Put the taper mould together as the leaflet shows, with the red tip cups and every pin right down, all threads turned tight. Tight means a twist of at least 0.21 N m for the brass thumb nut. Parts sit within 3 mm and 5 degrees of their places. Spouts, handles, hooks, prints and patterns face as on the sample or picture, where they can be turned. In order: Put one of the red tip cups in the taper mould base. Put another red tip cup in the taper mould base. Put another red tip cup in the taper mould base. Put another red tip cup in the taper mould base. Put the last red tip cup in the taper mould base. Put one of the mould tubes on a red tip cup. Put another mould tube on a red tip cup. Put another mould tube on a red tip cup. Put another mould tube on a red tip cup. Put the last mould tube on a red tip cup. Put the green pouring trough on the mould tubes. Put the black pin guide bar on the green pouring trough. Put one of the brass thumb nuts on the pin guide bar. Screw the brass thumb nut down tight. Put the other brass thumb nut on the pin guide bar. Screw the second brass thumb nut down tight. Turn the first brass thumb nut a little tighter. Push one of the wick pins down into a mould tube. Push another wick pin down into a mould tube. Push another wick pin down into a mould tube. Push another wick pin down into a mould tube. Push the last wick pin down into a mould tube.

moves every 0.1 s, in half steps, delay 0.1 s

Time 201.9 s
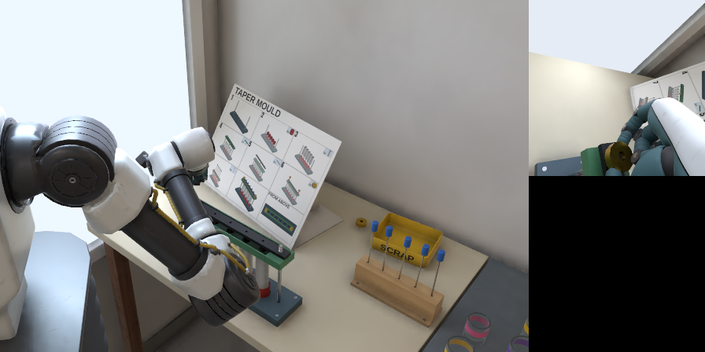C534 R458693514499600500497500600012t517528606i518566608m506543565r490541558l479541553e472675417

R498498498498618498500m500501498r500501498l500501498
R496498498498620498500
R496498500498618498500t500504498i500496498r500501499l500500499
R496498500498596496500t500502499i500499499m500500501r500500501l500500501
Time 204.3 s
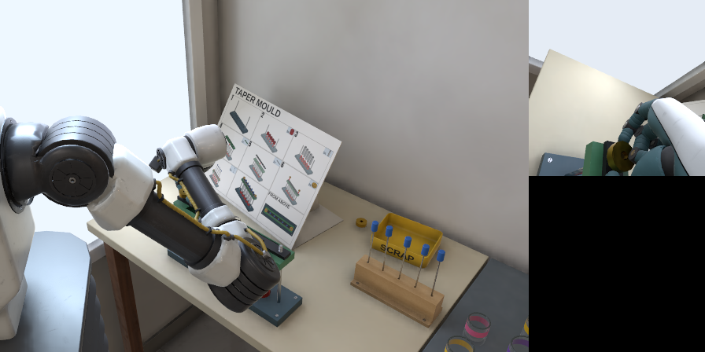C534 R458693513501600499437501578017t517524607i517570608m506543574r490540566l478540559e497657422

R496496502500392504500
R496496502500390502500t501502500i500497500
R496494502498404502500t501508500i500494500
R496494500498428502500t500503499i500497499m500500499
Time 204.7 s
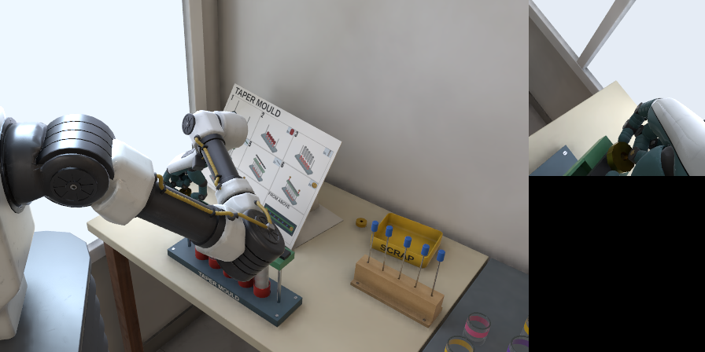C534 R458693514501600500402500519015t517526607i517568608m506543575r490540566l479540559e490658437

R496496498498470500500t500504498i500496498m500500497r500500497l500500497
R498498498500510500500t500505497i501495497
R500496498500554498500i501496498m500500497r500500497
R502496498500588498500t500507498i501495499m500500497r500500497l501501498
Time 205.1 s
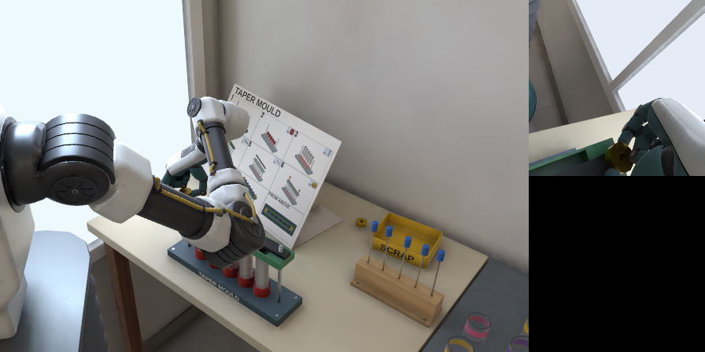C534 R458693514500600500400500505012t518527606i518566607m506543572r490540563l479540557e490658437

R500496498500606498500m500500497l501501498
R500496498502608500500m500500497r500500497l501501498
R498498498502606500500i501494498m500500497r500501497l500500498
R498498498502606500500m500500497l500500498
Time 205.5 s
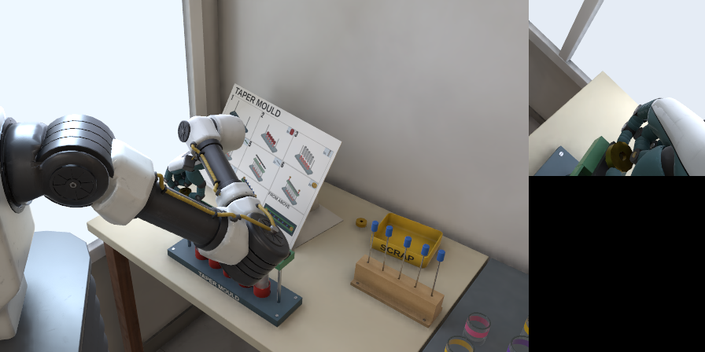C534 R458693514500600499424501565011t517528606i518566608m506543568r490540560l479541554e497656422

R498498500500608500500m500500497r500501497l500500498
R498498500500612500500
R498498500500614498500m500501498r500501498l500501498
R498498498500616498500
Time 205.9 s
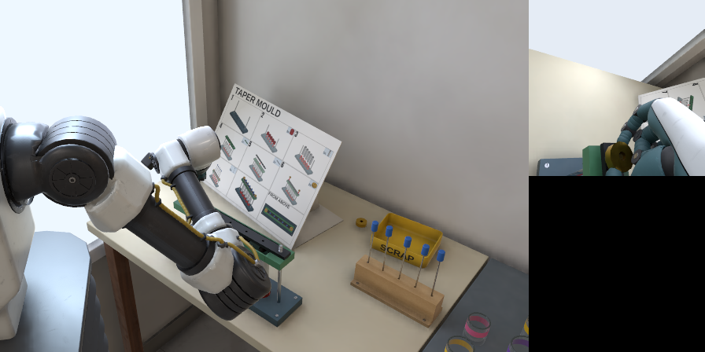C534 R458693514499600500486500599012t517528606i518566608m506543565r490541557l478541552e477673416

R498498498498616498500
R498498498498618498500
R498498498498620498500
R498498498498612498500t501504499i500497499r500501500
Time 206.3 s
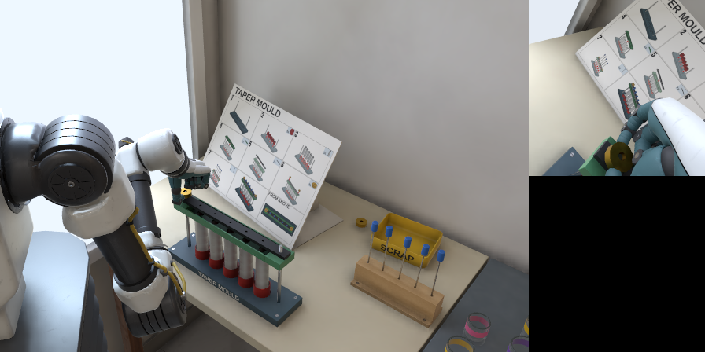C534 R458693513499600501558500582012t517528607i518565608m506544564r490542556l478542551e444681423

R496498498498584498500t500501500i500499500r500501500
R498498500498544498500t500498500i500502500r500499500
R498498500498502498500t500496501i500503500r500499500
R500498500498460500500t500497500
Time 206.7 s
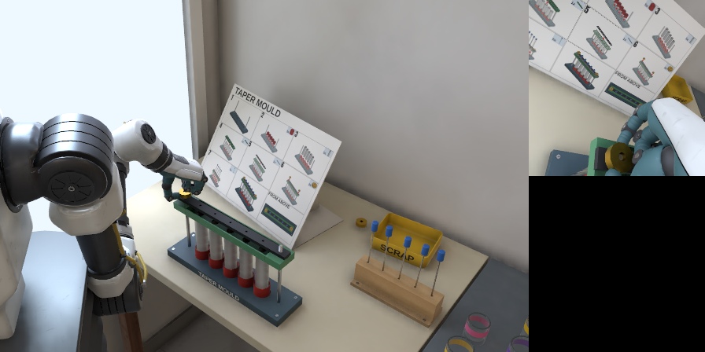C534 R458693513500600501589500546014t517526607i518567608m506544564r490542556l478542551e435680429

R498498498498418500500t500499499i500502500
R498498498498392500500
R498496498500382500500
R498496500500380500500
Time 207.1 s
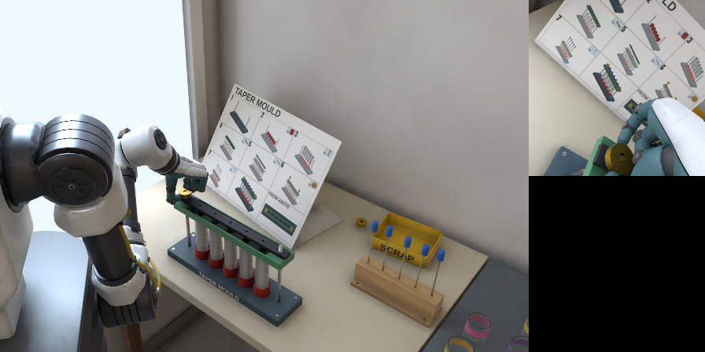C534 R458693514500600499553500585018t517524606i518569608m506544564r490542556l478542551e453681420

R496496500500384502500
R494498501500386502500m500499504r500498502l500499501
R494498499500388502500i499500500m500499506r500498503l501497503
R494498501500388502500r500500505
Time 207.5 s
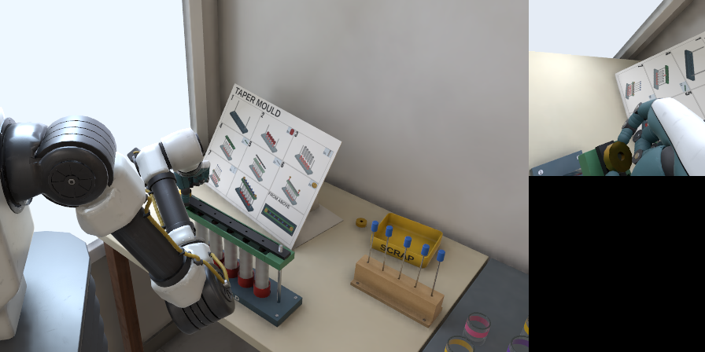C534 R459693514501600500479500598017t517524606i518569608m506544566r490540557l478541551e486667417

R496496500498392502500m500500505r500500504l500499504
R496496502498394502500m500500504l500500503
R496496502498394502500r500500502
R496496502500390502500m500500502r500500502l501500502
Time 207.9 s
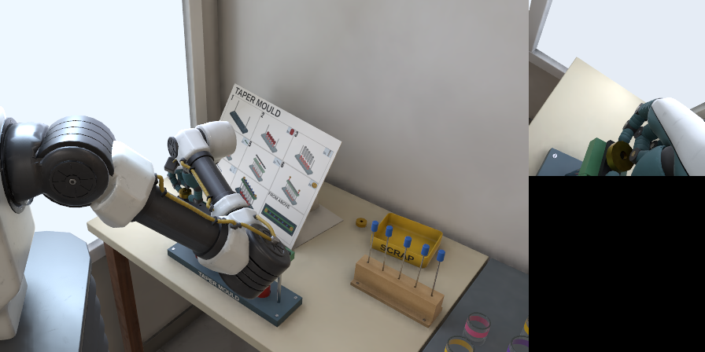C534 R458693514501600499421501561017t517524606i517570608m506543572r490540562l478539556e497656427

R496494500500392504500t501507500i501495500m500500502r500500504l501500504
R494496499500414502500t501510500
R496496498498444502500i500497500l500500502
R496496498498488500500t500499499i500498498
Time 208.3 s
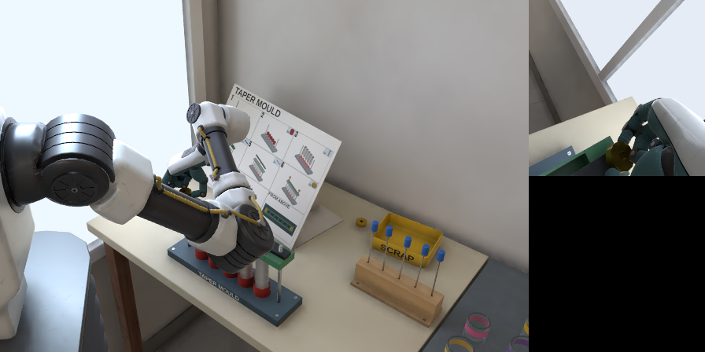C534 R458693514500600500400500502012t517528607i517567609m506543574r490540566l479539560e487658440

R498498498500526500500t500501497i501496497m500500497r500500498l500500498
R498498498500568498500t499503497i501494497r500500497l501500497
R502498498500596498500t500505498m500500497
R500496498500608500500t501506499i501494499m500500497r500500497l501501497
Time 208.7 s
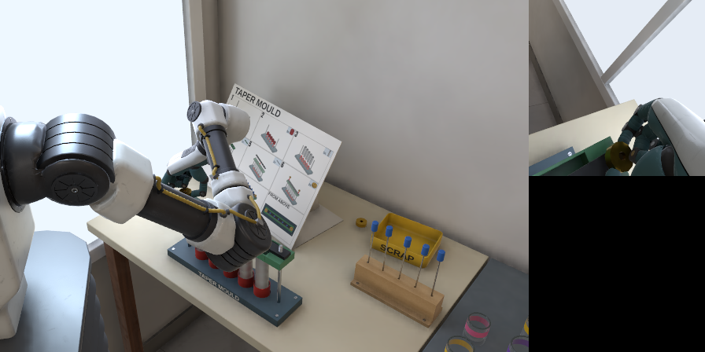C534 R458693514500600499403500524012t517527606i518566607m506543572r490540564l479539557e494656432

R500496498502608500500m500500497r500500497
R498498498502606500500m500500497l500500498
R498498498502608498500t501506498m500500497r500500497l500500498
R498498498502610498500
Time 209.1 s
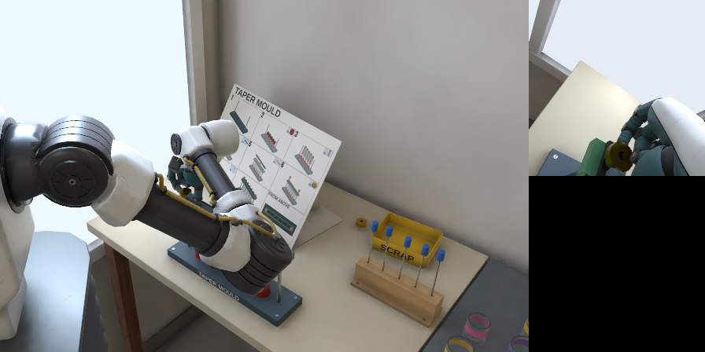C534 R458693514500600499442500582011t517528607i518566608m506543568r491540561l479539555e494660419

R498498498500612498500m500500497r500501497l500501498
R498498498500614498500
R498498498500616498500
R498498498500616498500m500501498r499501499l500501499
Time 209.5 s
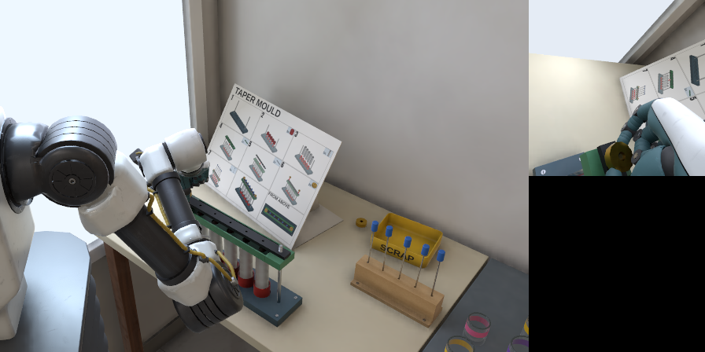C534 R458693514499600500512500599012t517528607i518566608m506543565r491541558l479540552e464678417

R498498498498618498500
R498498498498622498500t501505498i500495498
R498498498498602498500t500502499i500498499m500500501
R498498500498570496500t500499500i500501500m500499501r501499500l500499501
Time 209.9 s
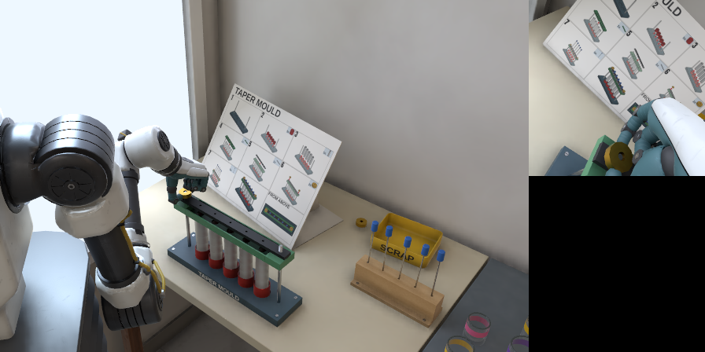C534 R458693513499600501578500563012t517527607i518565608m506544563r490541557l478541552e438681427

R498498498498538498500t499497500i500503500
Rt500497500i500503500
hold
hold
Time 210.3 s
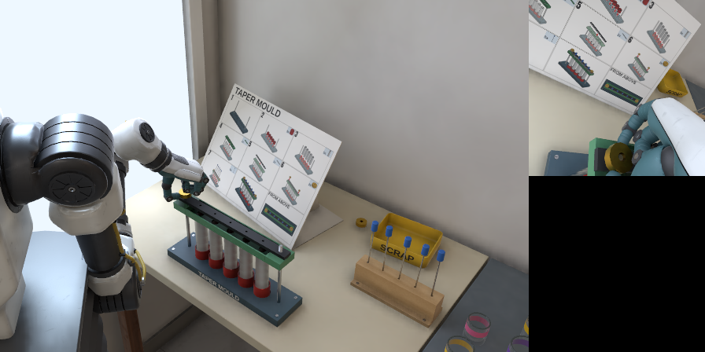C534 R458693513500600501590500543016t516524607i518568608m506543564r491540557l478540553e435680430

hold
R496496500498486500500i500501500m500500503r500499502l501500502
R498496500498464500500m500500506r499501505l501498503
R500498500500428500500m500500506r499501505l501498503
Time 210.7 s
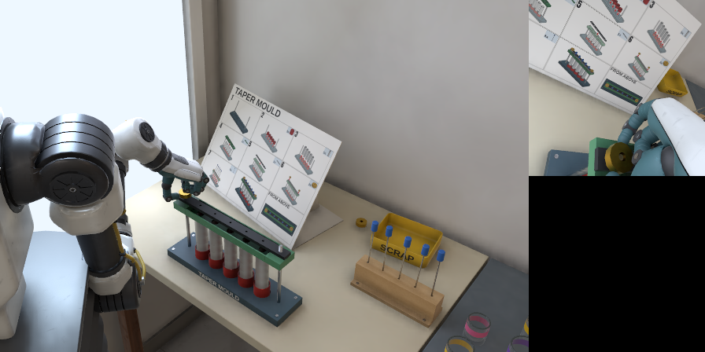C534 R458693513500600499588501547017t516524607i518569608m506543566r491540558l479540554e436680429

R500498498500398500500i499500500m500500506r500499503l500499503
R500496498502386500500m500500504r500499503
R500494500502384500500r500500502l500500502
R498496500500384502500r500500502
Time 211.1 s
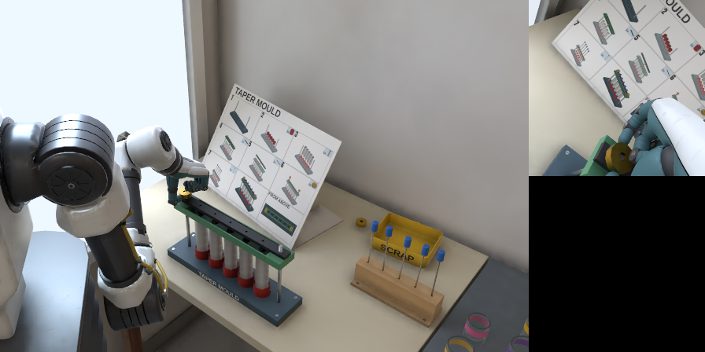C534 R458693514501600499542500591017t516524607i517570608m506543573r490540563l479539557e457680419

R496496500500384502500r500500502l500500501
R494498501500386502500m500500501l500501501
R494498501500388502500
R494498501498392502500
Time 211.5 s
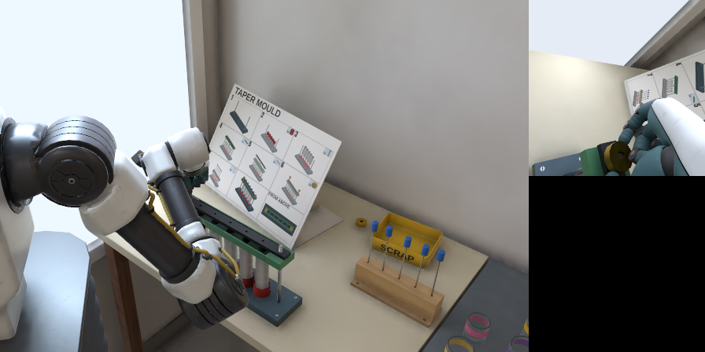C534 R458693514501600500468501595017t516524607i517570608m506543574r490540566l478539559e490664418

R496496500498394502500l500500501
R496494502500394502500
R498494502500392502500
R496496502500388502500t501503500i501497500
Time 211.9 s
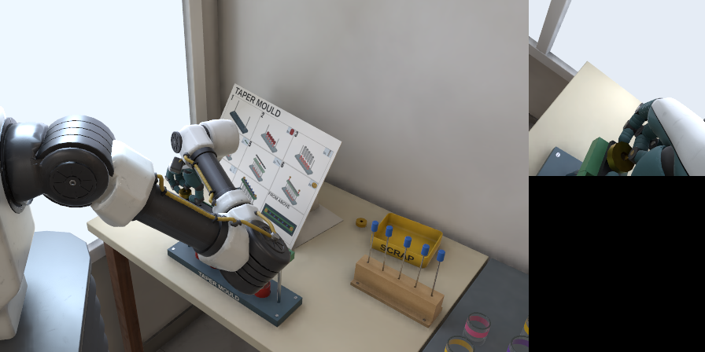C534 R458693514501600500415501552017t516524607i517570608m506543574r490540566l478539560e496656429

R494496501498404504500t501510500i501495500
R494496501498430502500i501495500
R498496498498470500500t500501499i500499499
R498496498500510500500i500497498m500500499l501500499
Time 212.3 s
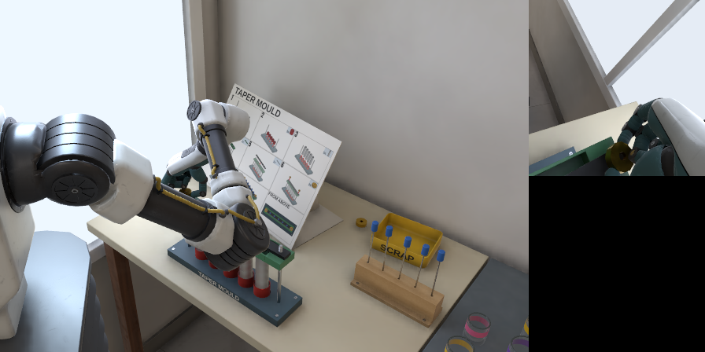C534 R458693514500600500400500498012t518528608i518567609m506543574r490540566l478539560e487659441

R498498498500554498500t500503497i501495497m500500497r500500498l501500497
R500498498500586498500t500505497i501494498r500500497
R500498498500606498500m500500497r500500497l501500497
R500496496502608500500t501506498i501494499m500500497r500500497l501500497
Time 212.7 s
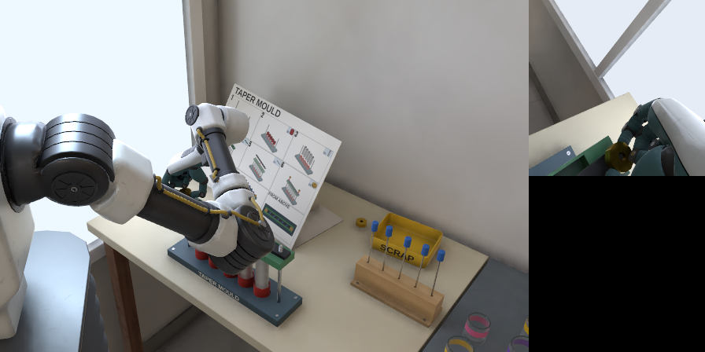C534 R458693514501600499406501535012t517527606i518566607m506543571r490540563l479539557e495656430

R500496498502608500500m500500497r500500497
R498496498502606500500m500500497r500500497l500500498
R498498498502608500500m500500497r500500497l500500498
R498498498502610498500
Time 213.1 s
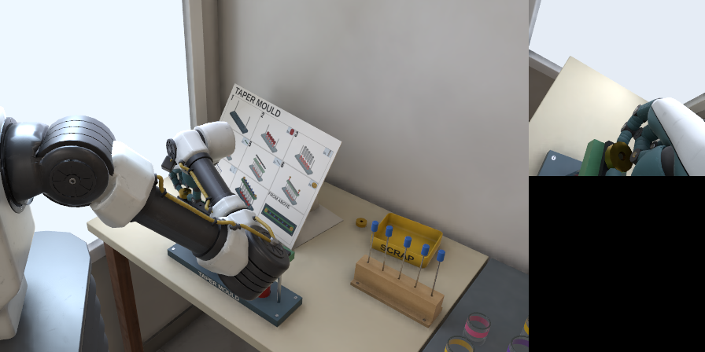C534 R458693514500600499451501587012t517528607i518565608m506543568r491539560l479539554e491662418

R498498498500614498500m500500497r499501498l500501498
R498496498500616498500
R498498498500618498500
R498498498498618498500m500501498r500501499l500501499
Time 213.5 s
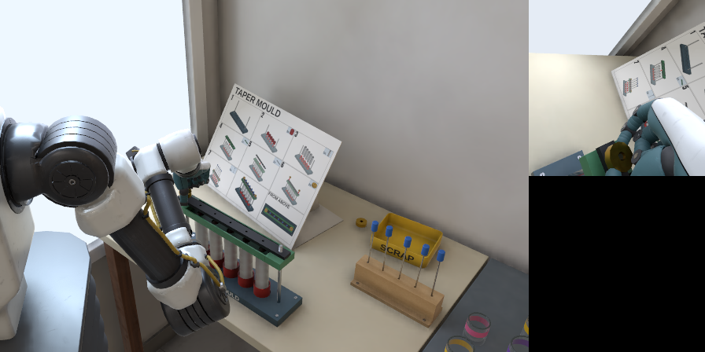C534 R458693514499600500523500597012t517528607i518565608m507543564r490540558l479540552e459679418

R498498498498622498500
R496498498498610496500t500503499i500497499m500501500
R496498498498586496500t500501500i500499500m500499501r500499501l500499501
Rt500498500i500502500
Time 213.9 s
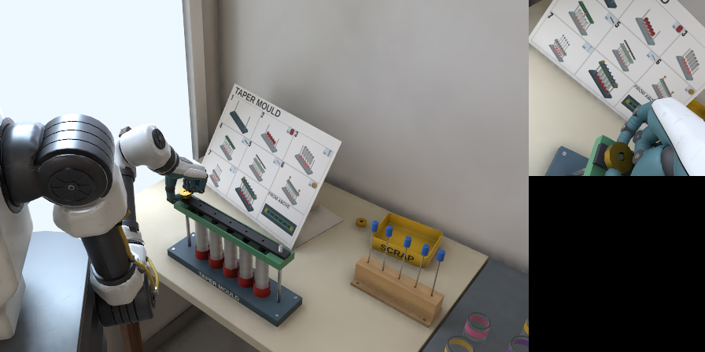C534 R458693513499600500582500557012t517527607i518566608m506544563r490541557l478541551e436680428

R498498500500504498500t500496501i500503500
R500498500500460500500
R500496500500418500500t500498500
R500496498500392500500t500500499m500500504r500500502l501500502
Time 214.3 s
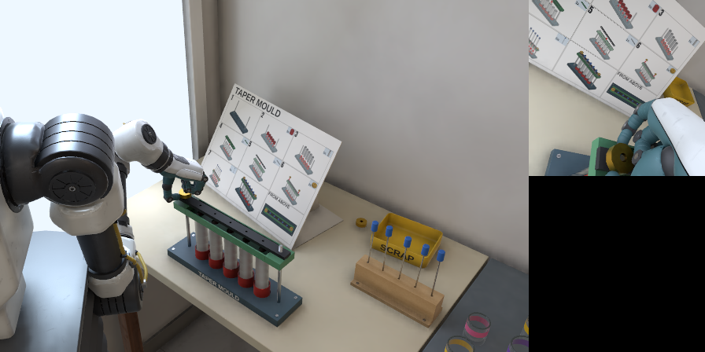C534 R458693514500600500580500560017t516524608i518569608m507543564r490540558l478540552e440681426

R500496498500382500500i499501500m500500505r500500503
R498496498500382500500r500500503
R496496500500384500500m500500503r500500503l500500502
R494496501500386502500m500500504r500501504l500500503
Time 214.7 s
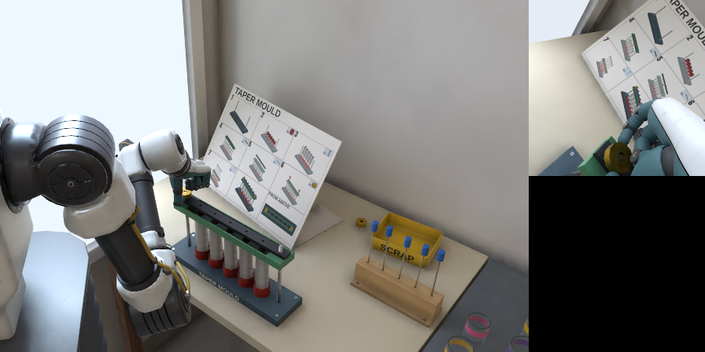C534 R459693514501600499517500599017t516524607i517569608m506543569r490540561l479540554e470676417

R494496501498388502500m500500504
R496496500498388502500r500500502
R496498500498390502500m500501502r500500502l500500502
R496496502500394504500t501500500
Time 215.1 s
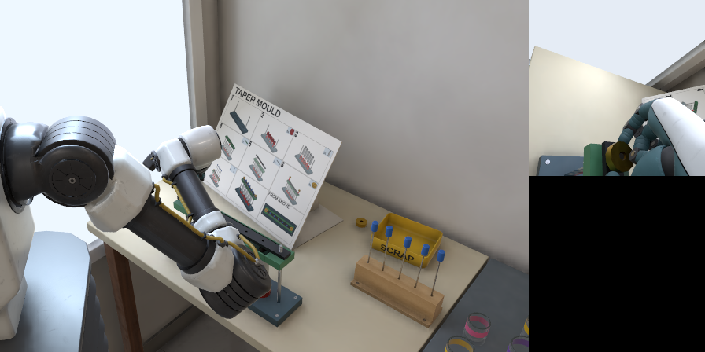C534 R458693514501600499446502584017t516524607i517570608m506543573r490540565l479540557e495658421

R496496502500394504500
R496496502500392502500l500499501
R496496500500394502500t501507500i501495500
R494496501500412502500t501510500
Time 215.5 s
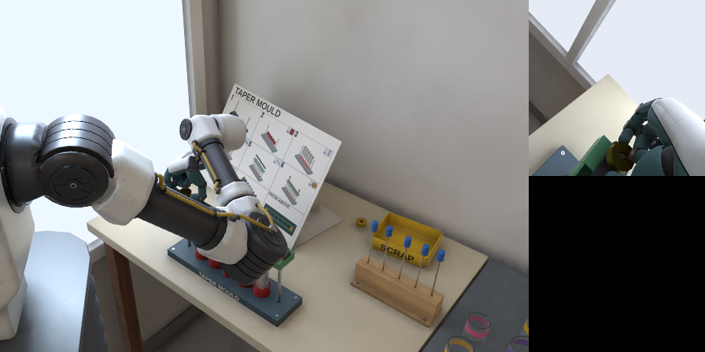C534 R458693514501600500404501529017t517524607i517570608m506544574r490540566l478539559e492657434

R496496500498444502500t500508500i501495500
R498496498498488500500t499499499i500498499
R498498498500526498500t499501497i501496497m500500498r500500498l501500499
R500498498500568498500t499504496i501494496m500500497r500500497l501500497
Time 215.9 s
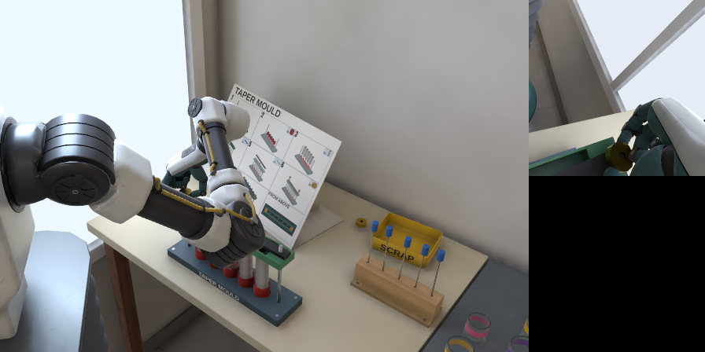C534 R458693514500600499400500501013t518527607i517567609m506544574r490540566l478539559e488658439

R502498498500596498500m500500497
R500496498500608500500t501506498i501494498m500500497r500500497l501500497
R500496498502608500500m500500497r500500497
R498496498502606500500m500500497l500501498
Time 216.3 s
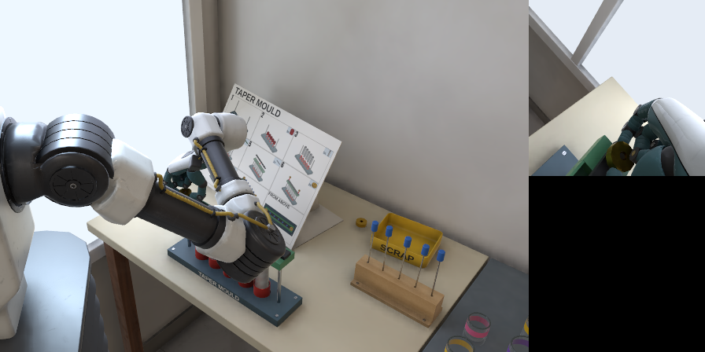C534 R458694514500600499418501557012t517528606i518566607m507544570r490540562l479539556e497656424

R498496498502608500500m500500497r500500497l500500498
R498496500502610498500
R498496500502612498500m500500497r500501497l500501498
R498496500500616498500
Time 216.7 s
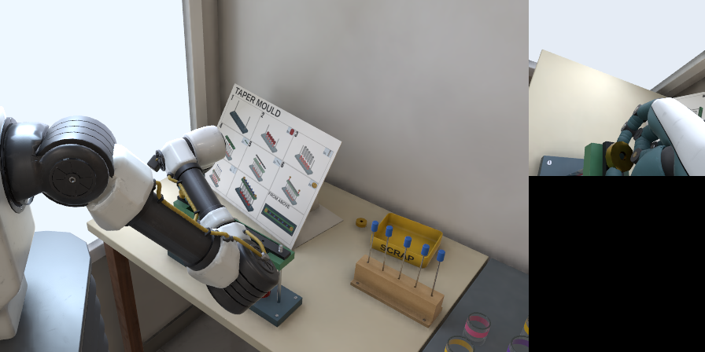C534 R458693514500600500474500596012t517528606i518566607m507544566r491540559l479539554e482670416

R498496498500618498500i500494498m500500497l500501498
R498496498500618498500m500501498r499501499l500501499
R498498498498620498500
R498498498498622498500t501505498i501495498
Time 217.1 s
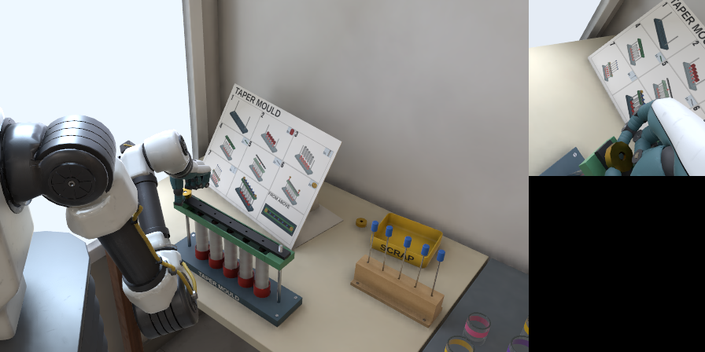C534 R458693513499600500547500588012t517528606i517566608m507545563r490541557l479541552e448681421

R498496498498602496500t500502499i500498499
R498496498498572496500t500499500i500501500m500499501r501499500l500499500
R500496500498540498500t500497500i500503500
Rt500497500
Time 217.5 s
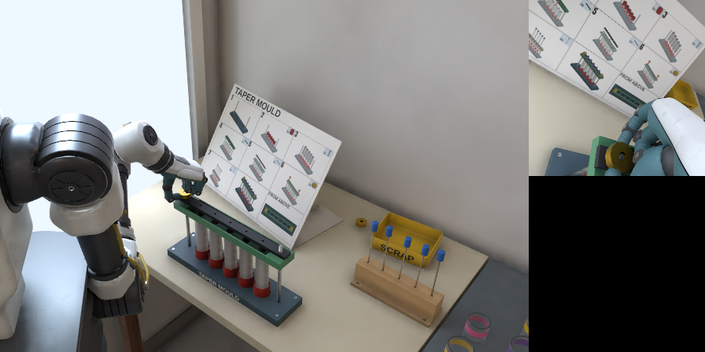C534 R458693513500600500589500546014t517527607i517567608m507544563r490541557l478541552e435680430

hold
hold
hold
R496496498500484498500t500500499
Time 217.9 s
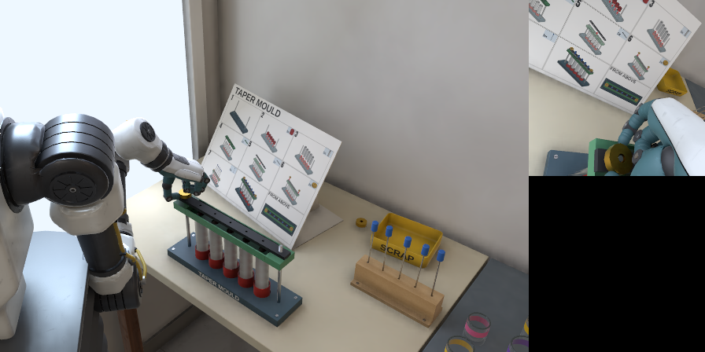C534 R458693513500600500591500543017t517524607i517569608m507544564r491541557l478540552e435680431

R496498498500464500500
R498498498500432500500
R500498498500404500500m500499504r500499502l500500503
R500496498500388500500i500501500m500500506r499500505l500499503
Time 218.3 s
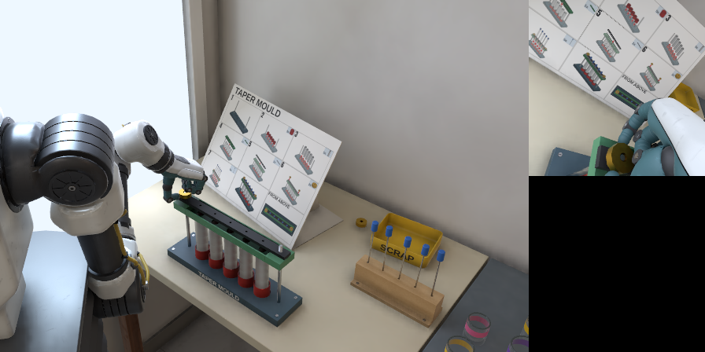C534 R458693514500600499574500567017t517524606i517569608m507544564r491540557l478540552e442681424

R498496500500384500500m500500506r499500505
R498496500500386502500m500500505l500500502
R496496500500388502500m500500504r500500502l501500502
R496496500500386502500r500500502
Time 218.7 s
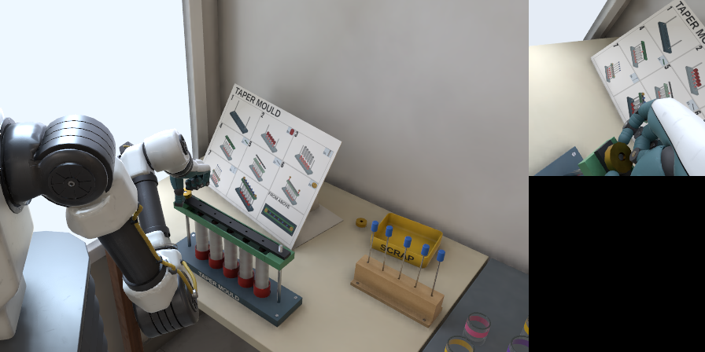C534 R459693514501600499508500600017t517524606i517570608m507543572r490540562l478540555e474674417

R494496501500386502500r500500502l500500502
R496496500498388504500m500500501r500500502l500500502
R496496500498392504500r500500502
R496496502500392502500l500500502
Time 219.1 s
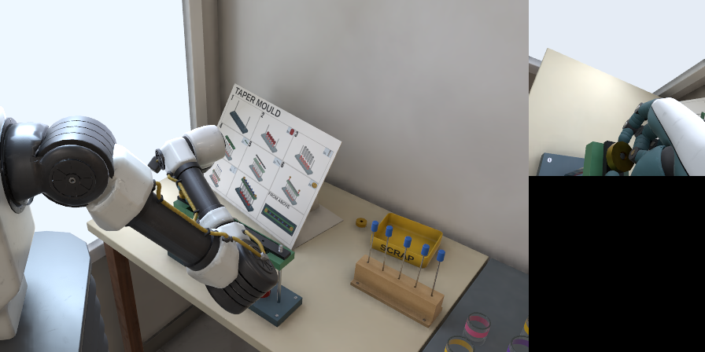C534 R458693513501600499438501579017t517524606i517570608m507544574r490540565l478539558e497657422

R496496502500392502500r500500501
R496496502500400502500t500509500i500491500l501500501
R496494502498422502500t500502500i500498499
R496496500500454502500t500498500i500498500
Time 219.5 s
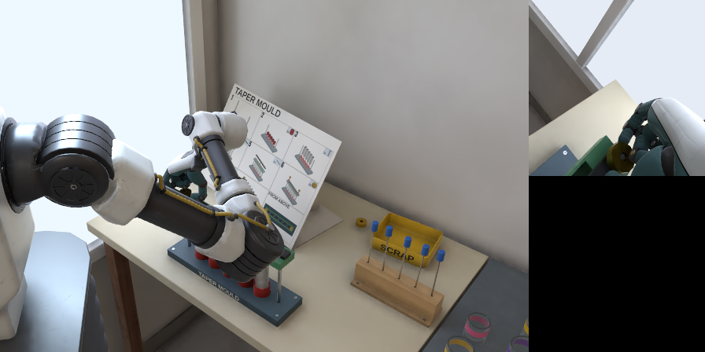C534 R458693514500600500403500523013t517527606i517566608m507543574r490540566l479539559e491657435

R498496498500496500500t499500499i500498499
R500498498500534498500t500504499i501496499m500500498r500500498l500500498
R502498498500574498500t500506499i501494498m500500497r500500497
R502498498500598500500m500500497r500500497l500500497
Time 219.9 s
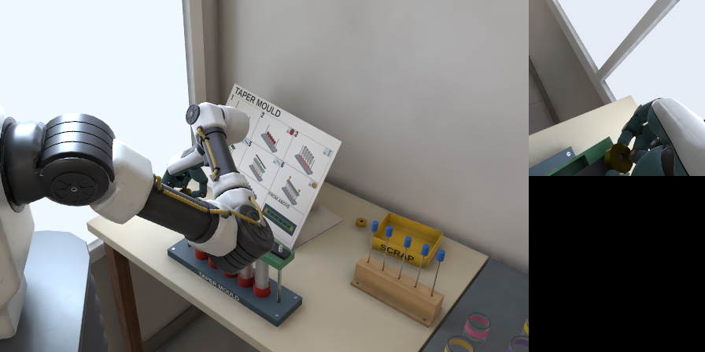C534 R458693514501600500403501525013t517526606i518565607m507544573r490540565l479539558e494657432

R500498496500608500500t501506498i501494498m500500497r500500497
R500498498500610500500m500500497r500500497l501501498
R498498498502610500500m500500497r500500497l501501498
R498498498502612500500m500500497r500500497l500501498
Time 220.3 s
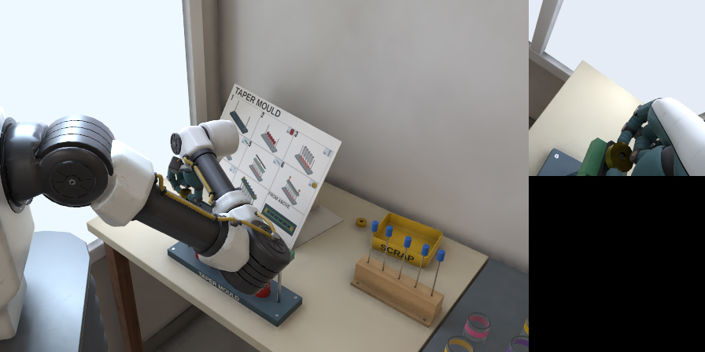C534 R458693514500600499441501581012t517528606i518565607m507544569r490540561l479540555e494660419

R498498498502614498500i501493498m500500497l500500498
R498498498500616498500i501494498m500500497r500501497l500500498
R498498498500614498500
R498498498500616498500i501493497m500501498l500501498
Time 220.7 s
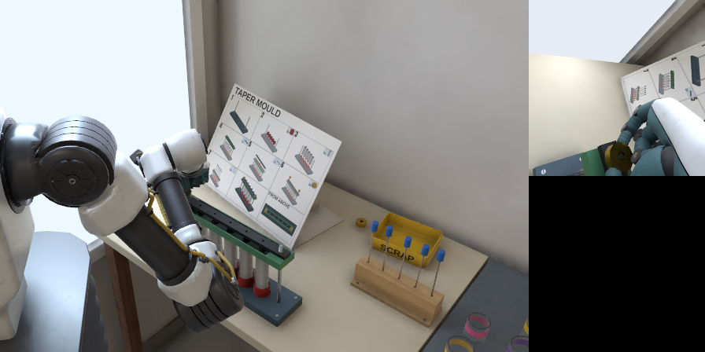C534 R458693514499600500511500599012t517528606i518566608m507544565r490540558l479541553e465678417

R498498498500614498500
R498498498498606498500t500503499i500496498r500501499
R498498498498582496500t500501500i500499500m500499501r500500501l500499501
R498498498498550496500t500498500i500502500r500500501
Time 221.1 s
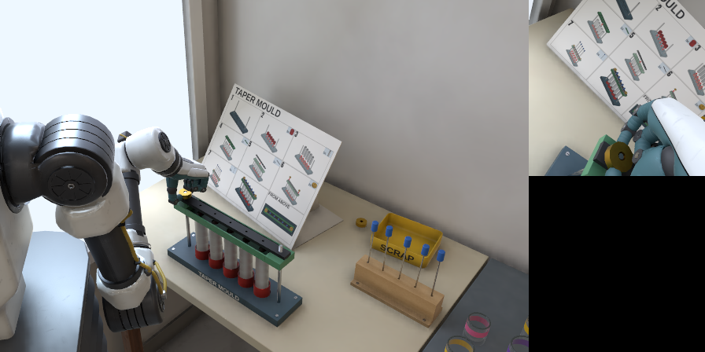C534 R458693513499600500573500568012t517528606i518566608m507545564r490541557l478541551e439681426

R498498498498510498500t500496501i500503500
R498498500500472500500t500497500
R500498500500432500500
R500498500500404500500i500501500m500500504r500500502l500500502
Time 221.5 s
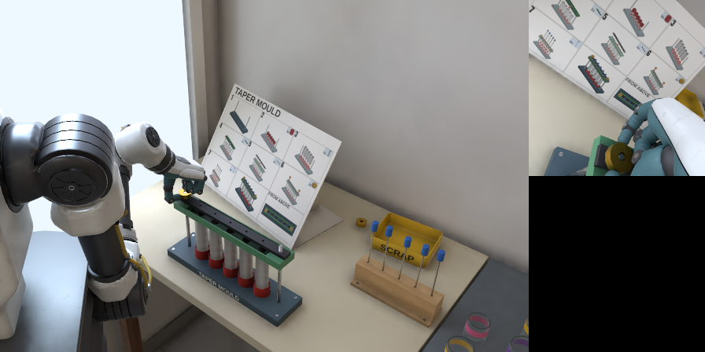C534 R458694513500600500574500567017t517524607i518569608m507544565r490541558l478540552e442681424

R500496498500390500500m500500506r500498503l500500503
R498496500500386500500r500498503
R496496500500386500500r500500502
R494496501500386502500i499500500m500500502r500501504l500500502
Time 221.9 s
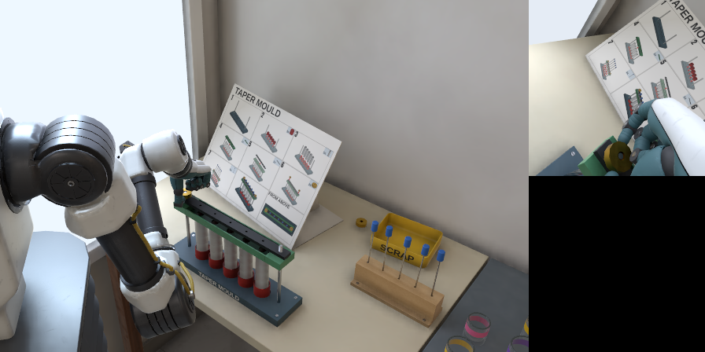C534 R459694514501600500513500599017t517524607i518569608m507543570r491539561l478540555e472675417

R494496501498386502500m500500503
R494496501498386502500r499500503
R494496501500390502500l501499503
R496496502500392504500r500500501
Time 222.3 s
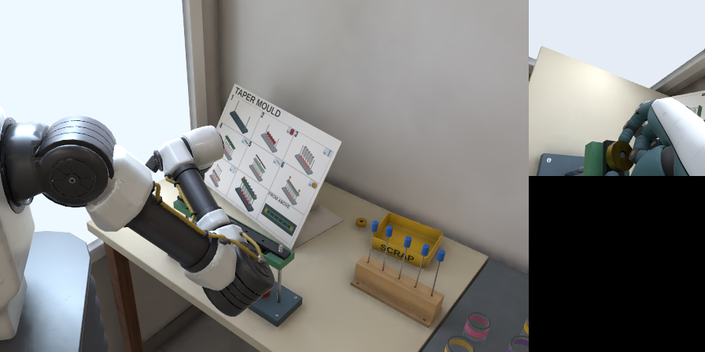C534 R458694514502600499442502581017t517524607i517569608m507543573r490540565l478540557e496658421

R496496502500390502500m500500501r500500501
R496494502498392502500t500505500
R494494501498416502500
R494494501500446502500
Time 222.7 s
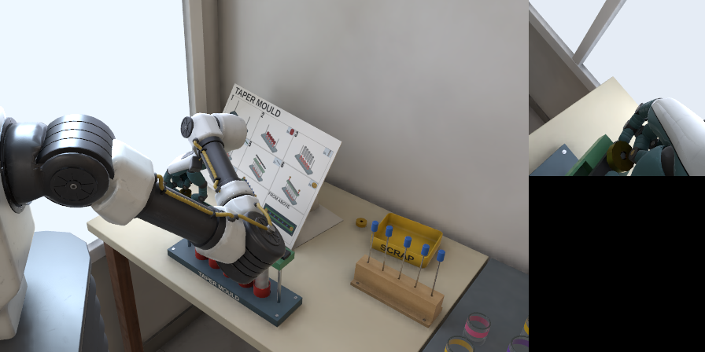C534 R458694514501600500403501525015t517526607i517569608m507543574r490540566l479539559e491658435

R498496498500488502500t500499499i500499499
R498496498500526500500t500501499i501496499m500500499r500500499l500500499
R500498498500568498500t500504498i501494498m500500497r500500497l500500497
R500498498500594498500t500505498l501500497
